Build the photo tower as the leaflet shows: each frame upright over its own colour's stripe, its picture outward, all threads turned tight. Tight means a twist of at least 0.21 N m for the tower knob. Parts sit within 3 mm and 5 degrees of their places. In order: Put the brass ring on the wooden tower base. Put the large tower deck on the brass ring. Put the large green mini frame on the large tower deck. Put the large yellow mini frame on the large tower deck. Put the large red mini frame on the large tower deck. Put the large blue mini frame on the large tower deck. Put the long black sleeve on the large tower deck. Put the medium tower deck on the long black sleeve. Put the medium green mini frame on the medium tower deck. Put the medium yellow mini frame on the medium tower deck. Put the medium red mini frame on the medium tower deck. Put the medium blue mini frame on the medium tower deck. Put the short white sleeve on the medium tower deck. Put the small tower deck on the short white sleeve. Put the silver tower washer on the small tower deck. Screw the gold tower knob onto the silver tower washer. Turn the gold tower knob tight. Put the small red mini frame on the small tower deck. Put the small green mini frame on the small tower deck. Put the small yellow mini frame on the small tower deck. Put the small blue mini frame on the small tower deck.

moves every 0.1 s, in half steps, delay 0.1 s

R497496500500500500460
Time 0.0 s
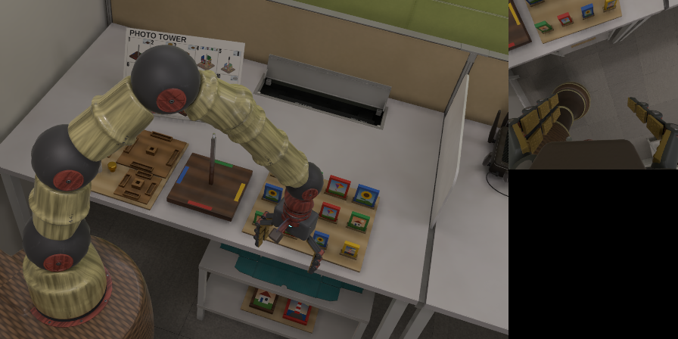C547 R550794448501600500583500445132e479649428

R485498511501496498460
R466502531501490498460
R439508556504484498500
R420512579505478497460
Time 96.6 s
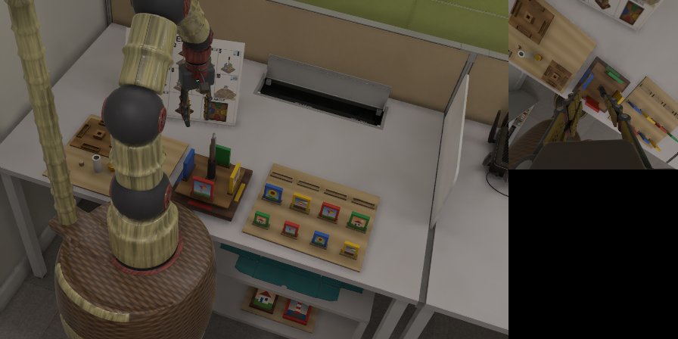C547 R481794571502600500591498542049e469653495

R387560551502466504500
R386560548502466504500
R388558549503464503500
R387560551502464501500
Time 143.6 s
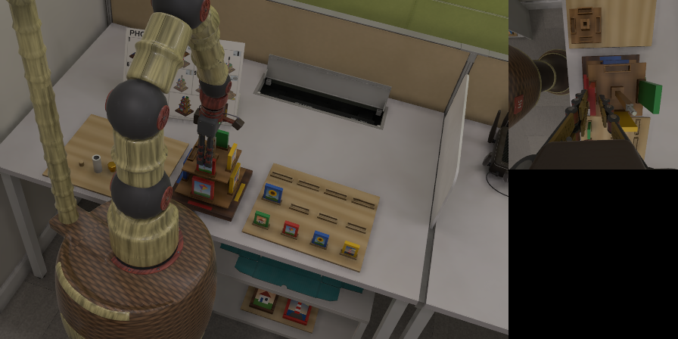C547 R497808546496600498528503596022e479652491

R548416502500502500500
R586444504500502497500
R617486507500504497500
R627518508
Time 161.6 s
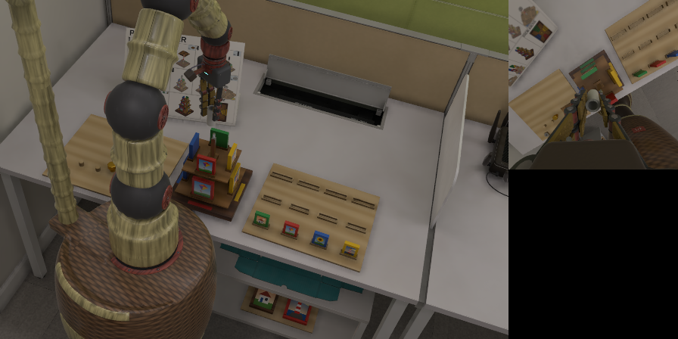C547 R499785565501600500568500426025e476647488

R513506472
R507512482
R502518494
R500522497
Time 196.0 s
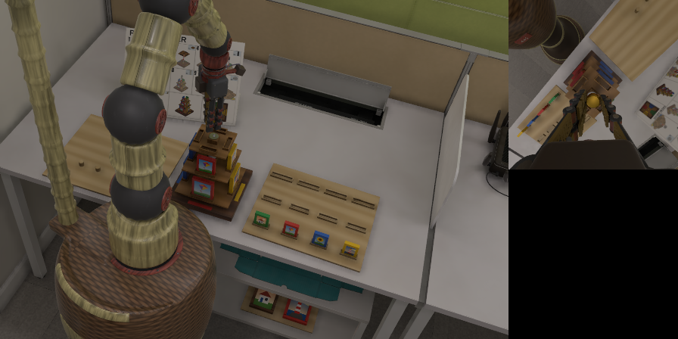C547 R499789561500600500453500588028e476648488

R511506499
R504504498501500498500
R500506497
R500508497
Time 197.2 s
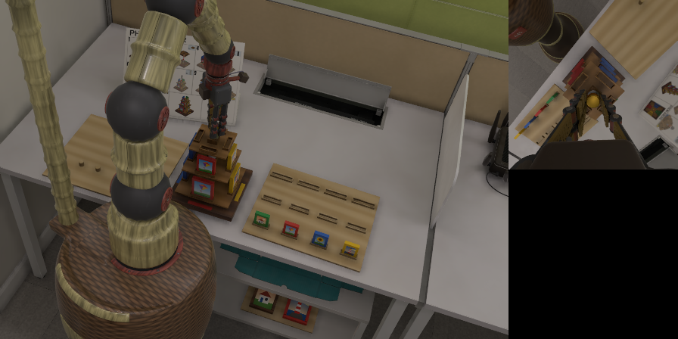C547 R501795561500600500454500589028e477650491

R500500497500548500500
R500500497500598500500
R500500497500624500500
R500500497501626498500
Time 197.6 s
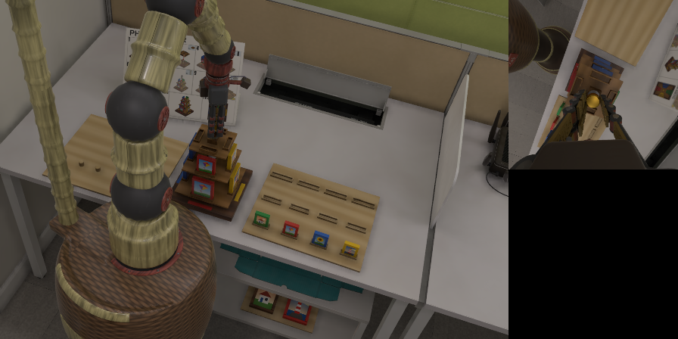C547 R501795561500600500505500600028e478650491

R500500497501628498500
R500500497501628498500
R500500497502628501500
R500500497503626500500
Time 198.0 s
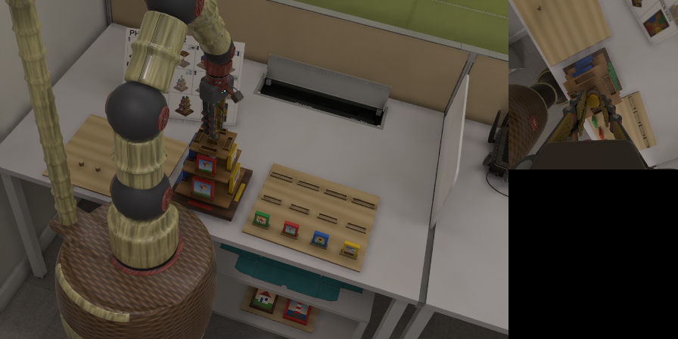C547 R501795561500600500580500560028e478650492

R500500497501626498500
R500500497501628498500
R500500497501628498500
R500500497501628498500
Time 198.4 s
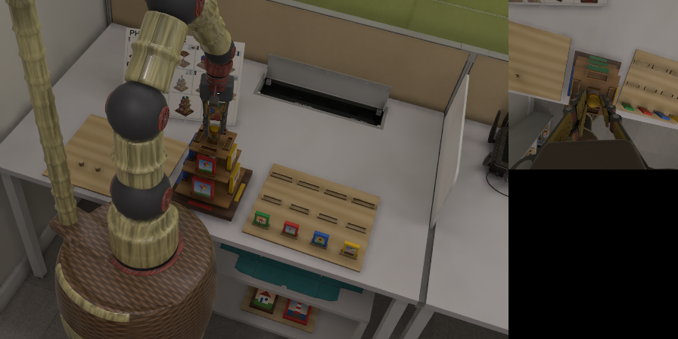C547 R501795561500600500597500476028e478650491

R500500497501628498500
R500500497501628498500
R500500497501626498500
R500500497500626500500
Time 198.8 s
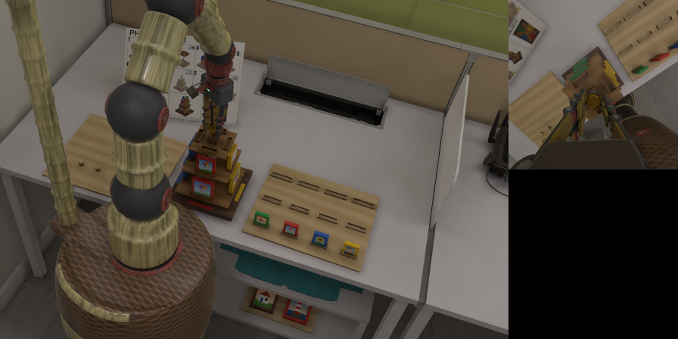C547 R501795561500600501544500410028e478650491

R500500497500626500500
R498500499500628500500
R498500499500628500500
R498500499500628500500
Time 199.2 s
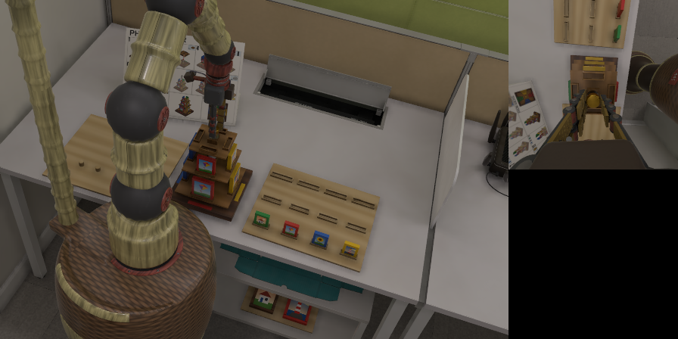C547 R501795561500600501459501409028e478650491

R498500499500628500500
R498500499500626500500
R498500499500626500500
R500500497500620500500
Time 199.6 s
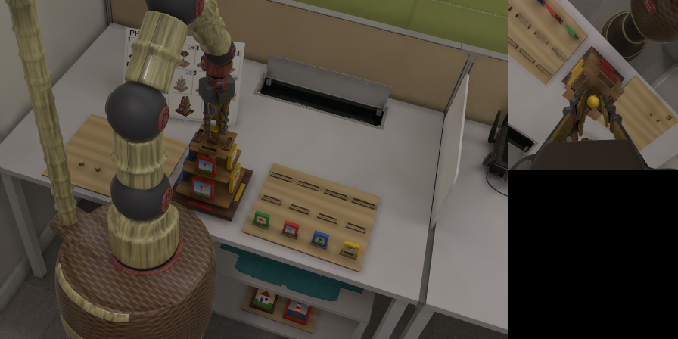C547 R501795561500600500404500474028e478650492

R500500497500580500500
hold
hold
hold
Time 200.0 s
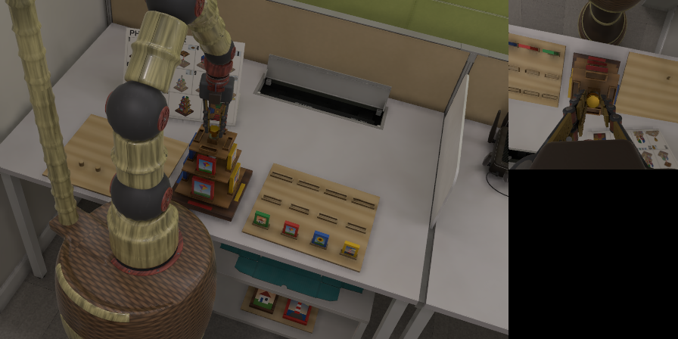C547 R501795561500600500400500508028e478650492

R500500497500502500510
R500500497500502500509
hold
hold
hold
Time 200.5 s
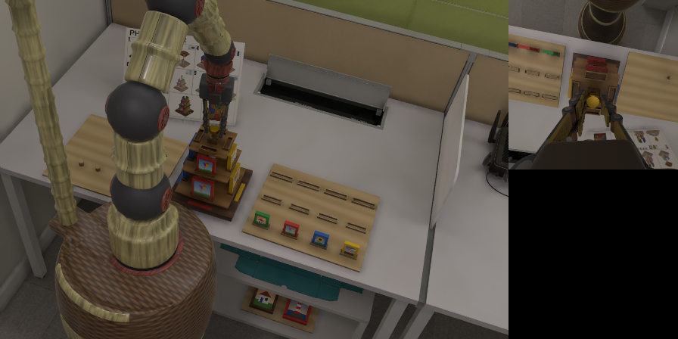C547 R501796561500600500400500509036e478651492

R500496497
R501496496500472500500
R501496496500426500500
R500496497500388500500
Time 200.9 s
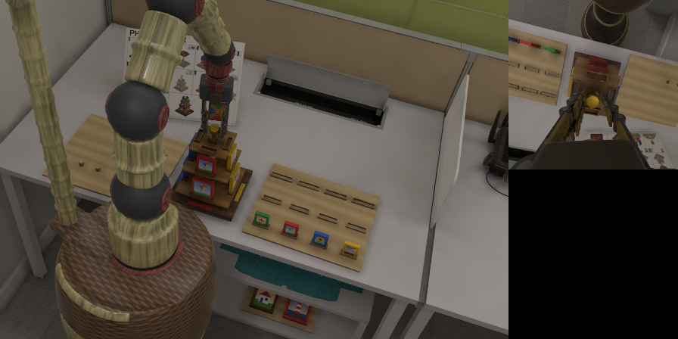C547 R501796561500600500401500487037e478651492

R500498497500374500500
R500498497500372500500
R501498496500372500500
R501496496499372502500
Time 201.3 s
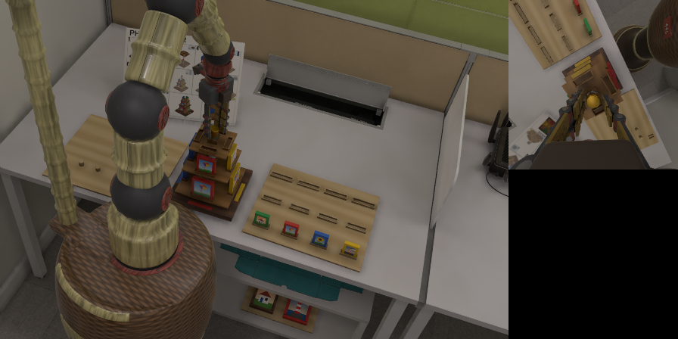C547 R501796561501600500448501415037e477650492

R501496496499372502500
R501496496499372502500
R501496496502372501500
R500496497502374501500
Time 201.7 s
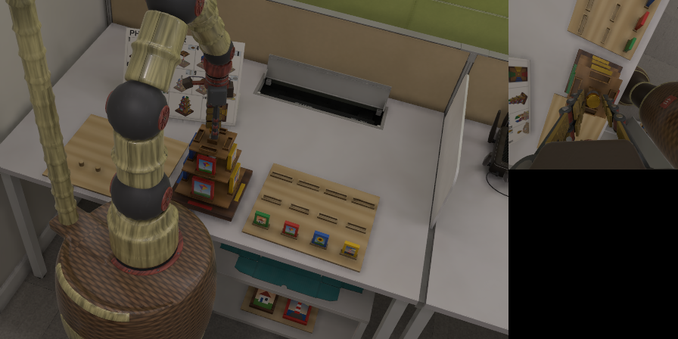C547 R501796561500600500534500406037e478650492

R501498498500374500500
R501498498500372500500
R501498498499372502500
R501496496499372502500
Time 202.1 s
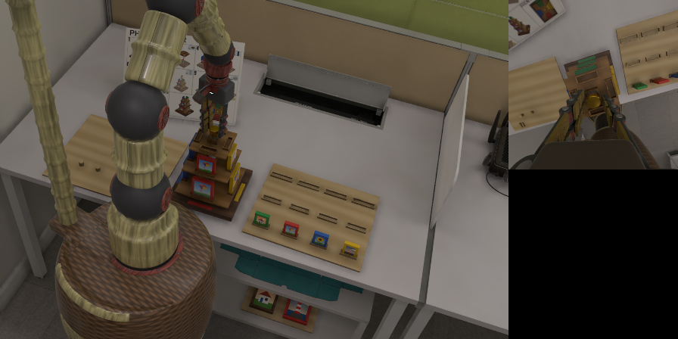C547 R501796561500600500594500467037e478650492

R501496496500372500500
R500496497500372500500
R500496497500372500500
R501498498500372500500
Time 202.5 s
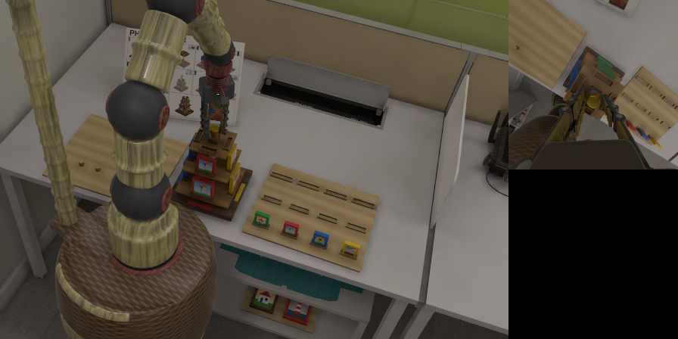C547 R501796561500600500585500553037e478650492

R501498498502372501500
R501498498500372500500
R500496497500374500500
R500496497500374500500
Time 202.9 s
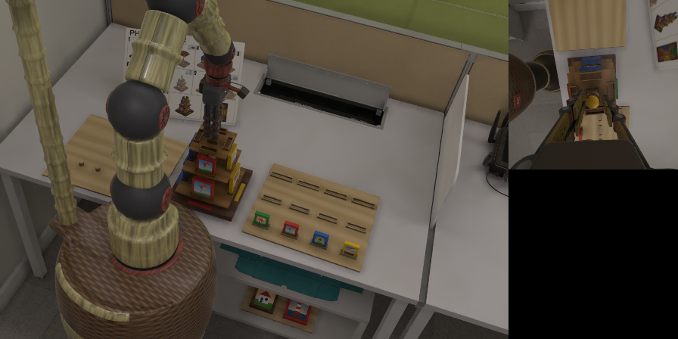C547 R501796561501600500512500599037e478650492

R500496497499372502500
R500496497499372502500
R500498497500372500500
R501498496502400501480
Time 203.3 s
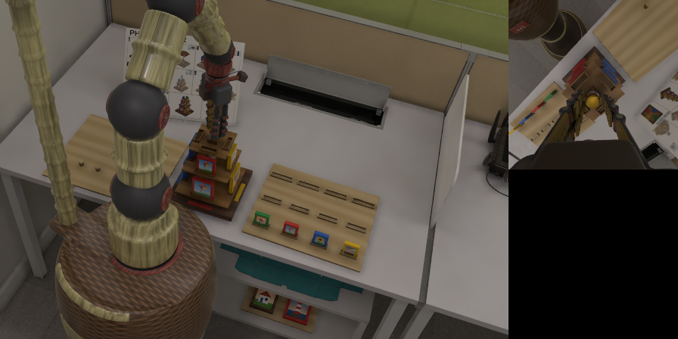C547 R501796561501600500430500571037e478650492

R501496496502446501500
hold
hold
R500498497
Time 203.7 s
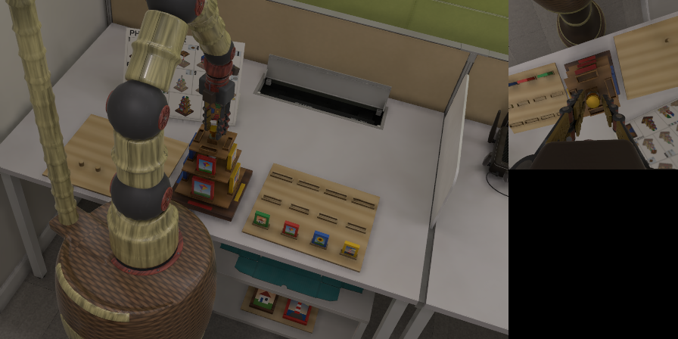C547 R501796561500600501415500553030e478650492

hold
hold
hold
R500498497500526500500
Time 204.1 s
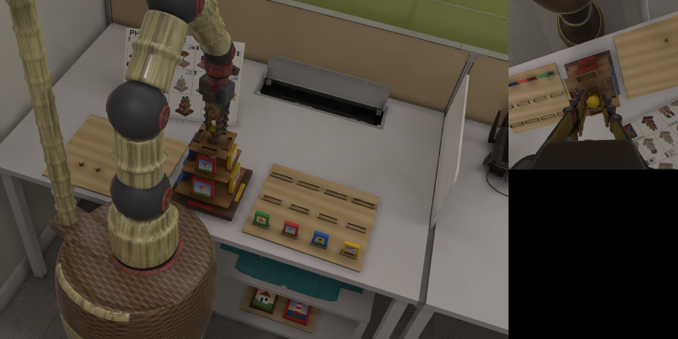C547 R501796561500600501415500553028e478650492

R500498497500574500500
R500498497500612500500
R500498497500626500500
R500498497500630500500
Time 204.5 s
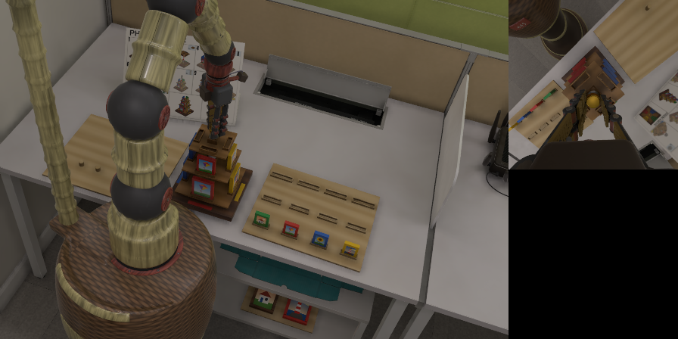C547 R501796561500600501465500594028e478650492

R500498497500630500500
R500498497500628500500
R500498497500628500500
R500498497500630500500
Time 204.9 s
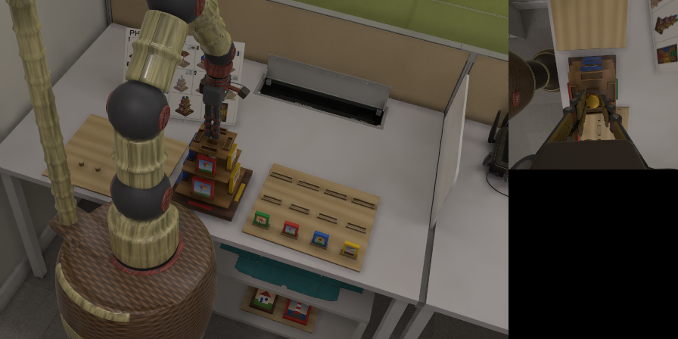C547 R501796561500600501551499586028e478650492

R500498497500630500500
R500498497500628500500
R500498497500628500500
R500498497500628500500
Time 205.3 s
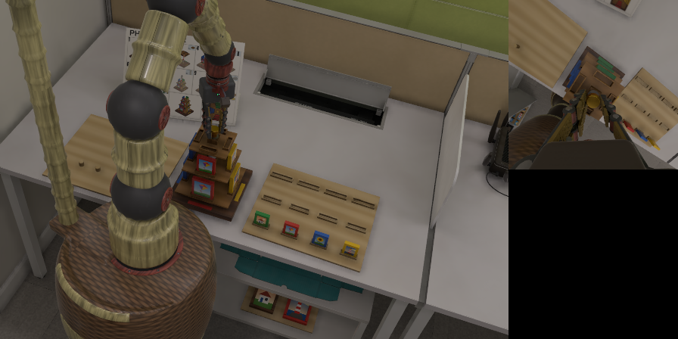C547 R501796561500600500599500513028e478650492

R500498497500628500500
R500498497500628500500
R500498497498628499500
R500498497498628499500
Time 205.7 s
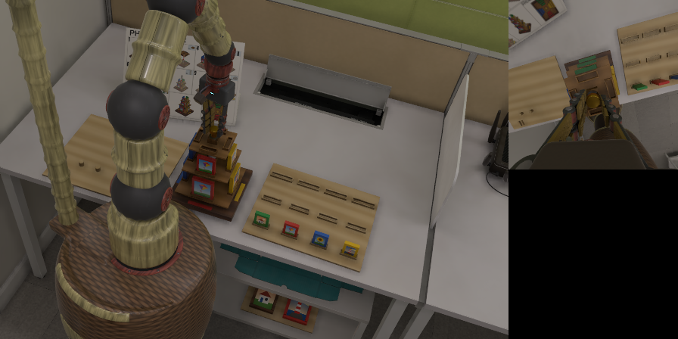C547 R501796561500600500572500431028e478650492

R500498497498628499500
R500498497501630498500
R500498497500628497500
R500498497498628499500
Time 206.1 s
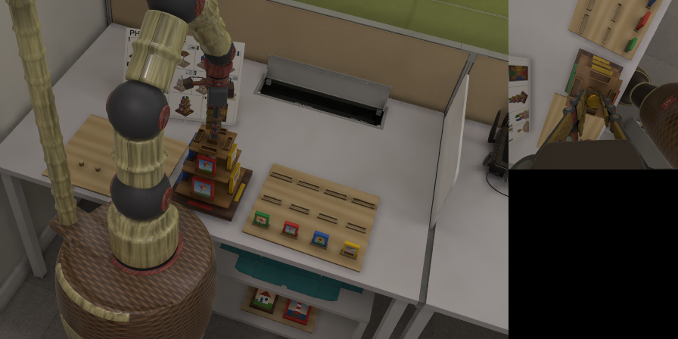C547 R501796561500600500491500400028e478650492

R500498497500628500500
R500498497500628500500
R500498497500628500500
R500498497501630498500
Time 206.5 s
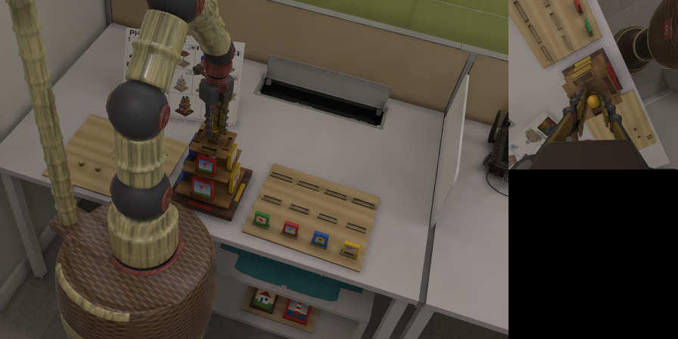C547 R501796561500600500417500445028e478650492

R500498497501630498500
R500498497501602498500
R500498497501554498500
hold
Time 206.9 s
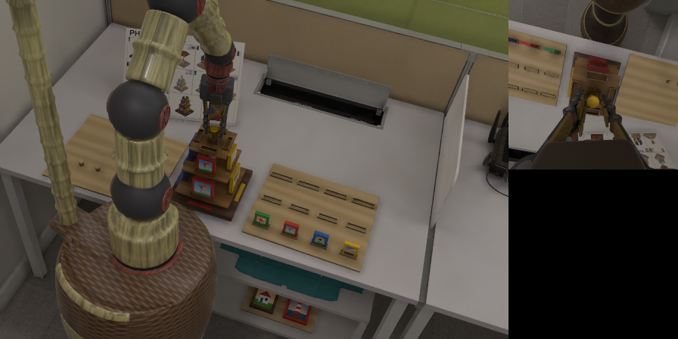C547 R501796561500600500400500510028e478650492

hold
hold
R500498497500498500510
R500498497500498500509
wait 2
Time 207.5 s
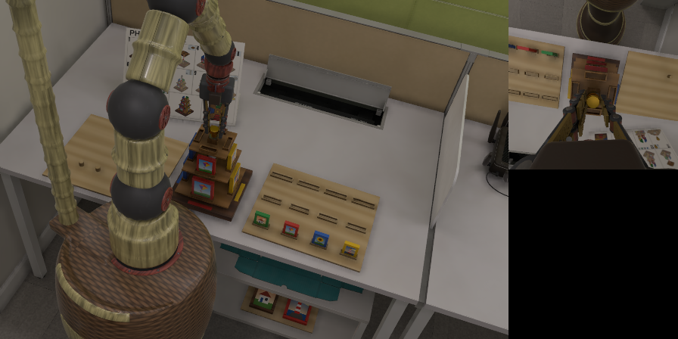C547 R501796561500600500401500510029e478650492

hold
hold
R500496497501476498500
R500496497500432500500
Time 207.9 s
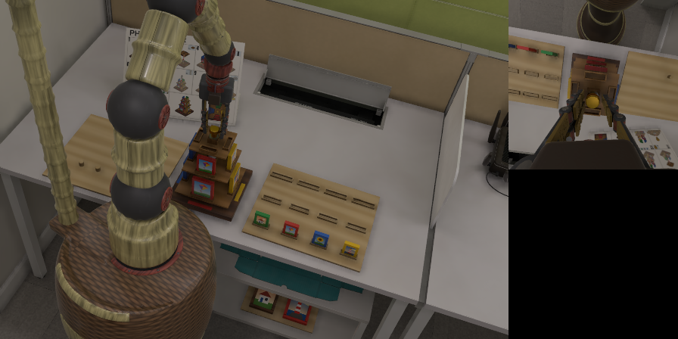C547 R501796561500600500400500509037e478650492

R500496497500396500500
R503496497500382500500
R501496496500380500500
R501496496500380500500
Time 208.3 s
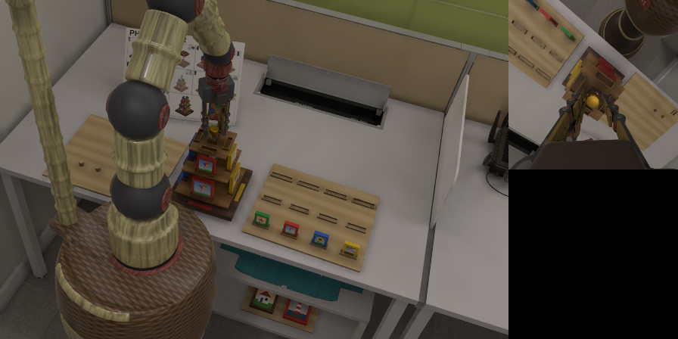C547 R501796561501600500418501442037e478650492

R500498497499382502500
R500498497499382502500
R501498498500382500500
R503496497502380501500
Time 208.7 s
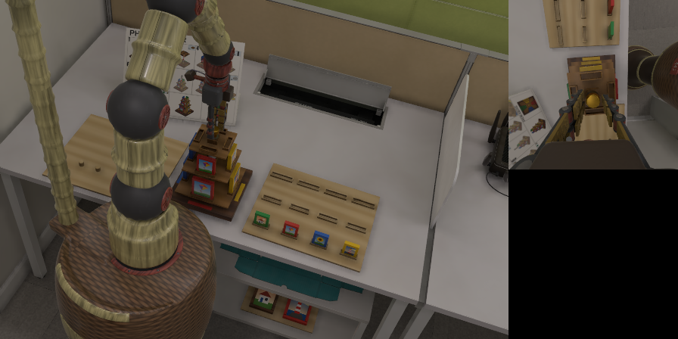C547 R501796561500600500488500401037e478650492

R501496496499380502500
R501496496499382502500
R500498497500382500500
R501498496502380501500
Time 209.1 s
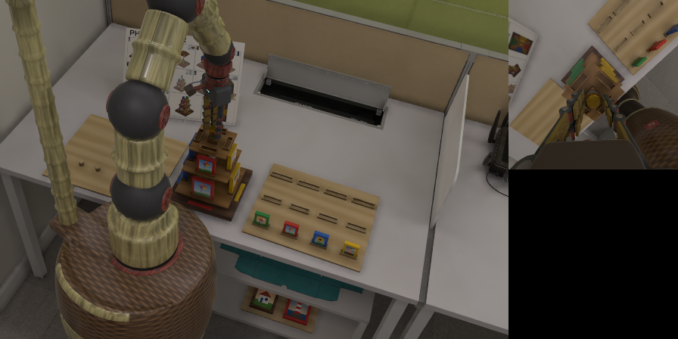C547 R501796561500600500565500424037e478650492

R501496496500380500500
R501496498500382500500
R501496498500382500500
R501498498500380500500
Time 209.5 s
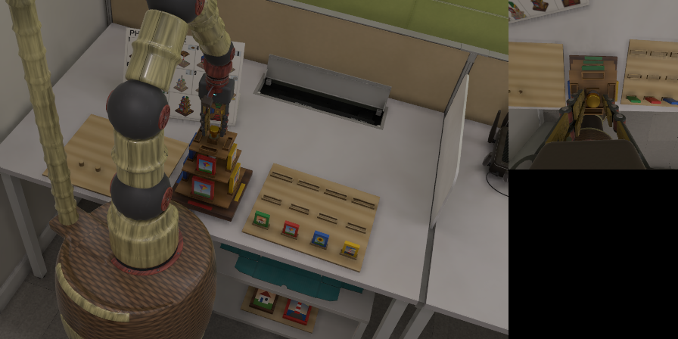C547 R501796561500600500600500497037e478650492

R501496498500380500500
R500496497499382502500
R500496497499382502500
R500498497500380500500
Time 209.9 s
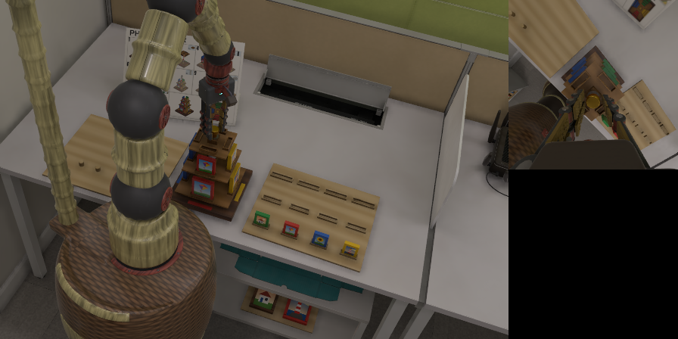C547 R501796561500600500569500572037e478650493

R500498497502380501500
R500496497502382501500
R501496496500382500500
R500496497500380500500
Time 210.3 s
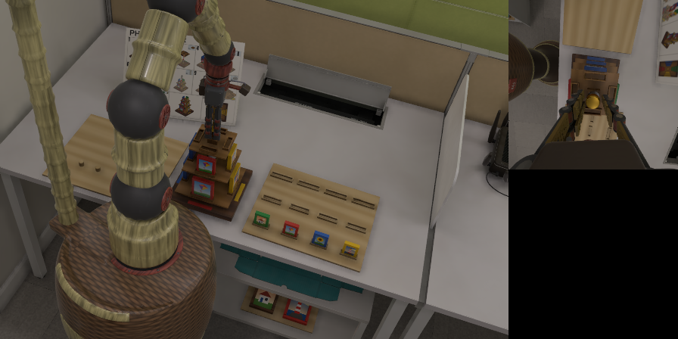C547 R501796561500600500493500600037e478650492

R500498497500380500500
R501498498500382500500
R500498497500406500480
R500496497500450500500
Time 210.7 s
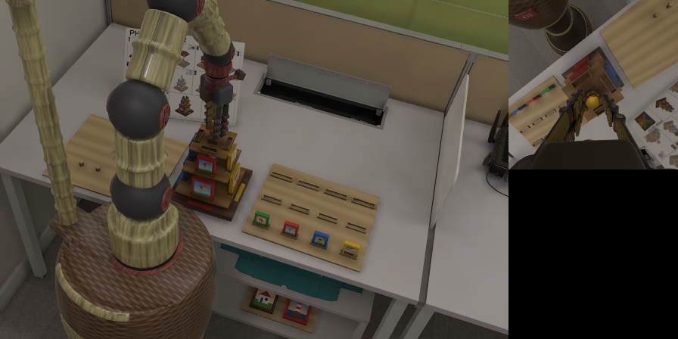C547 R501796561501600500422500562037e478650493

hold
hold
hold
hold
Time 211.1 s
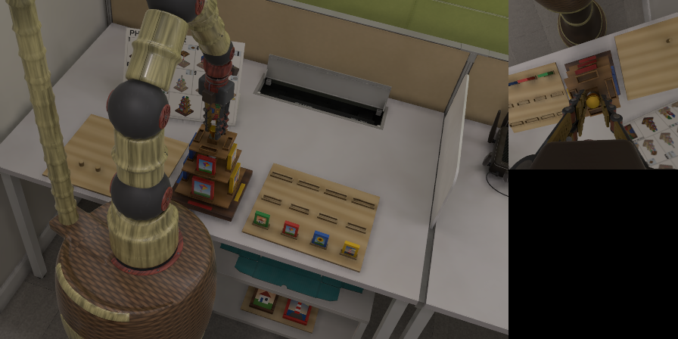C547 R501796561501600500415501552028e478650492

hold
hold
R500496497502526501500
R500496497502574501500
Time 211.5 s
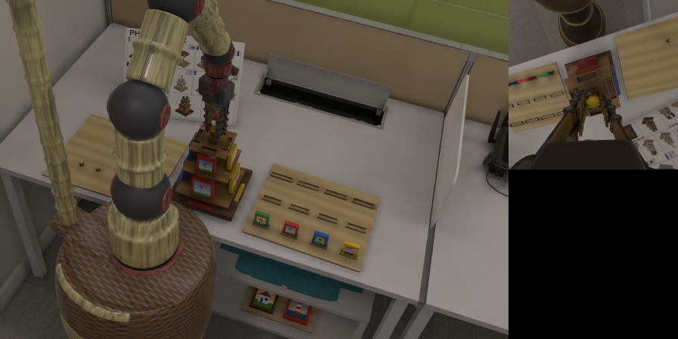C547 R501796561501600500415501553028e478650492

R500496497500612500500
R500496497500628500500
R500496497501630498500
R500496497501630498500
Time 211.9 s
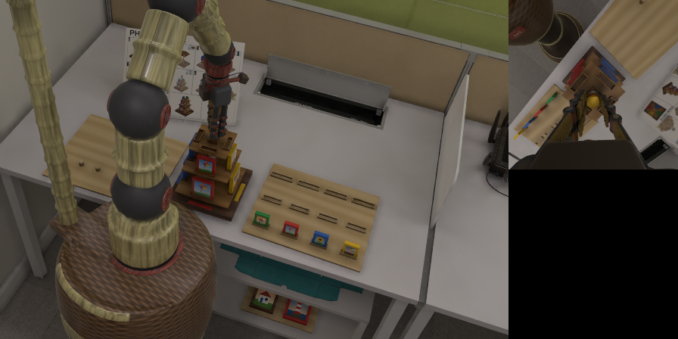C547 R501796561500600500475500597028e478650493

R500496497501628498500
R500496497502628501500
R500496497503628500500
R500496497501628498500
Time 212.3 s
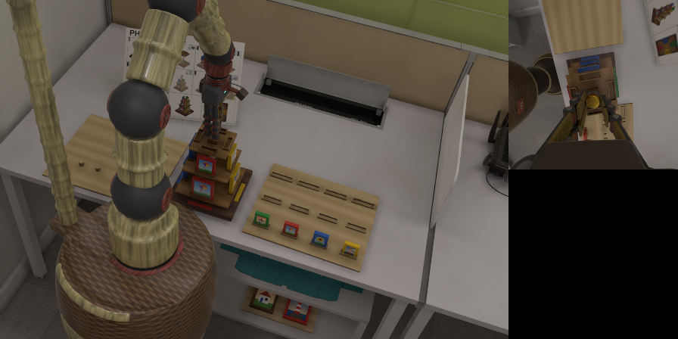C547 R501796561500600500560500580028e478650493

R500496497501630498500
R500496497501630498500
R500496497501628498500
R500496497501628498500
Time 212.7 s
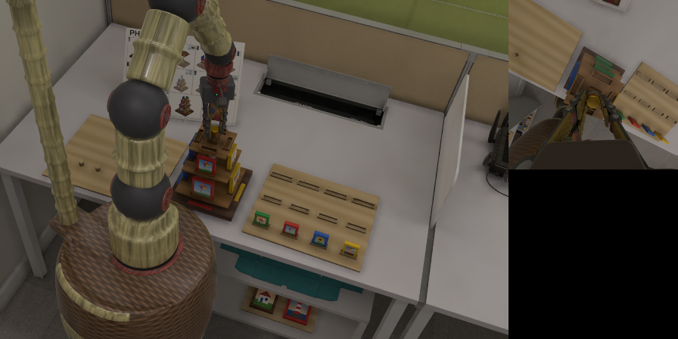C547 R501796561499600500600501503028e478650493

R500496497500628497500
R500496497500628497500
R500496497500628497500
R500496497500628497500
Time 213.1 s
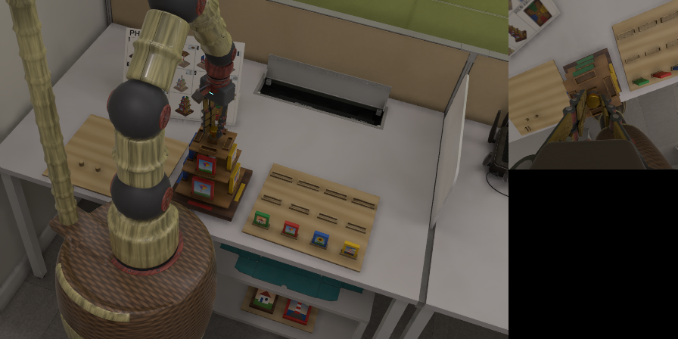C547 R501796561499600500565501424028e478650492

R500496497500628497500
R498496499498628499500
R500496497500628500500
R500496497500628500500
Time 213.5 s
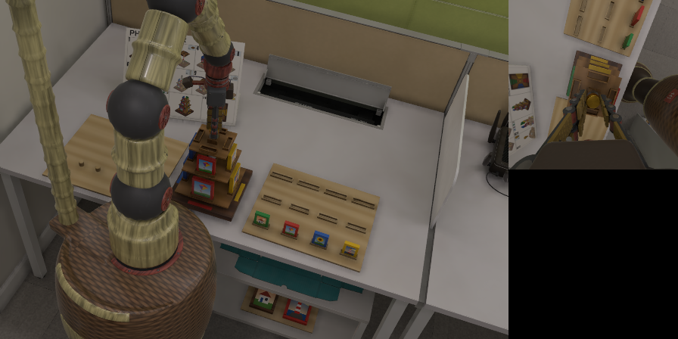C547 R501796561500600501481501402028e478650492

R500496497500630500500
R500496497500630500500
R500496497500628500500
R500496497500628500500
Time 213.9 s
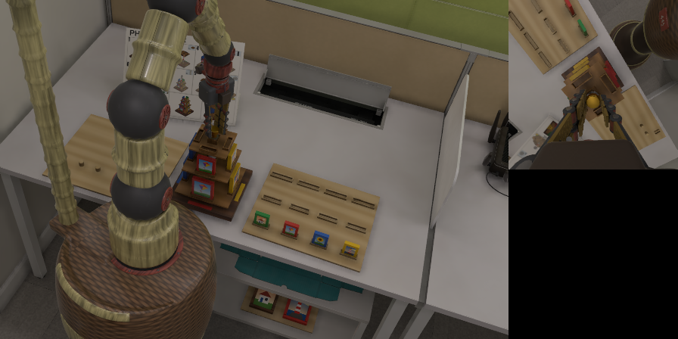C547 R501796561500600500411500454028e478650492

R500496497500602500500
R500496497500554500500
hold
hold
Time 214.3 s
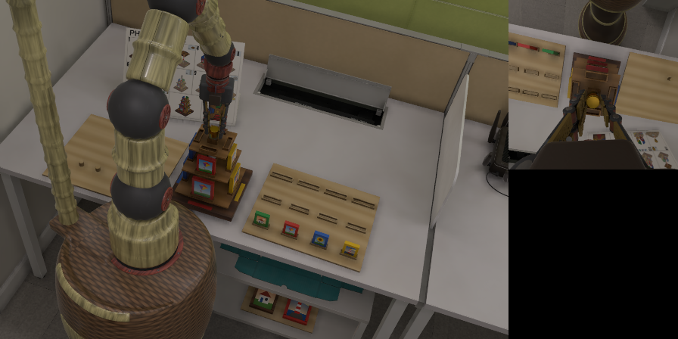C547 R501797561500600500400500509028e478650492

hold
R500496497500500500510
hold
hold
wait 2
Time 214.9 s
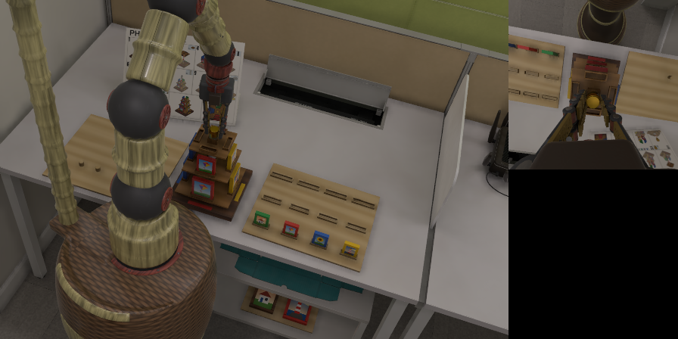C547 R501796561500600500400500509032e478650492

hold
R500498497500474500500
R500498497500426500500
R500498497500388500500
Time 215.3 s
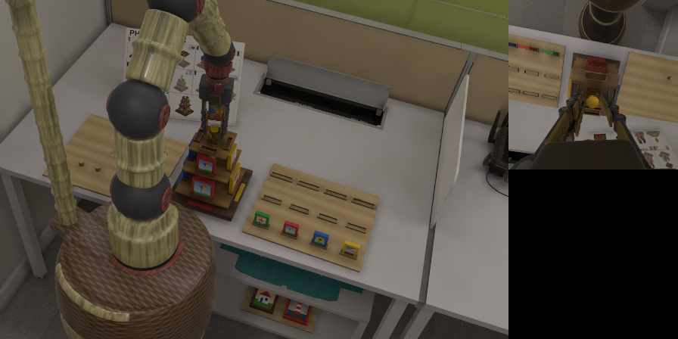C547 R501797561500600500400500497038e478650493

R501496496500374500500
R501496496500372500500
R501496496500372500500
R501496496499372502500
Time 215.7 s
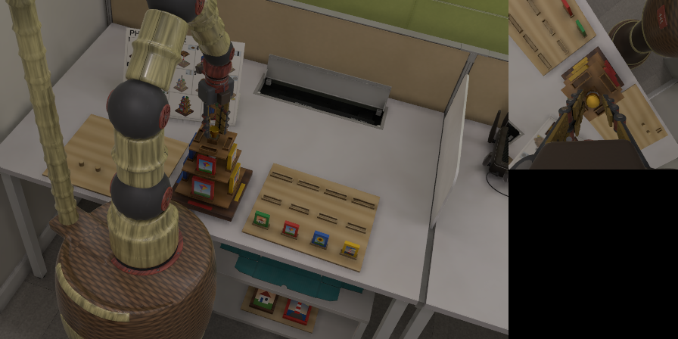C547 R501796561501600500438501422038e478650492

R503496497499372502500
R501498498500372503500
R500498497502372501500
R501496496500372500500
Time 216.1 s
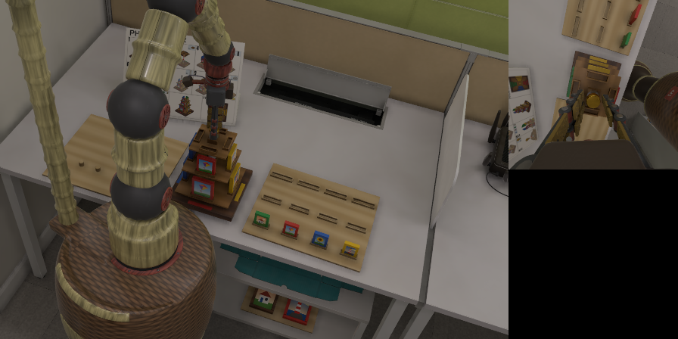C547 R501797561500600500522500403038e478650493

R501496496500372500500
R501496498500372500500
R501498498500372500500
R501496498500372500500
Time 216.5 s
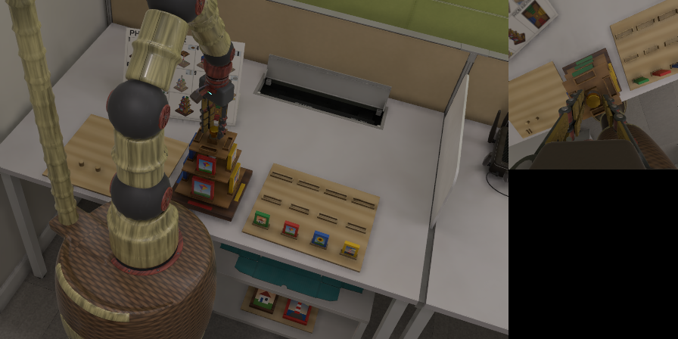C547 R501796561500600500590500456038e478650492

R500498497499372502500
R500496497499372502500
R501498498500372500500
R501496498500372500500
